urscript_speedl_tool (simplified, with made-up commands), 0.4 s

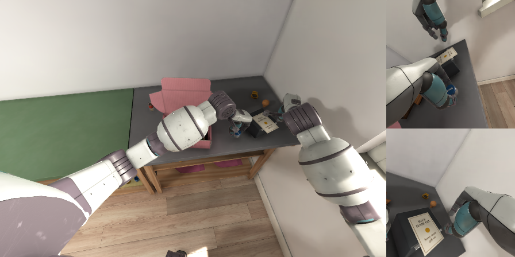R 404 558 512, 16 94 31, 43 -35 83, 14, tips 22 34 153, 23 82 155, 9 54 93. L 217 654 479, 0 100 1, -88 0 -47, 14, tips 21 -34 153, 23 -83 154, 9 -54 80. Base. Camera 711, 0 79 61, 100 0 0

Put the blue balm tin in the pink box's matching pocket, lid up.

right: speedl(in_tool([0.000, 0.000, 0.000, 0.00, 0.00, 0.00]), a=5)
right: rq_move(226)
right: set_thumb([0.000, 0.000, 0.000])
right: set_index([0.000, 0.000, 0.000])
right: set_middle([0.000, 0.000, 0.000])
left: speedl(in_tool([-0.091, 0.132, -0.123, 0.00, 0.00, 0.00]), a=5)
left: rq_move(255)
left: set_thumb([0.000, 0.000, 0.000])
left: set_index([0.000, 0.000, 0.000])
left: set_middle([0.000, 0.000, 0.000])
set_base([0.000, 0.000, 0.000])
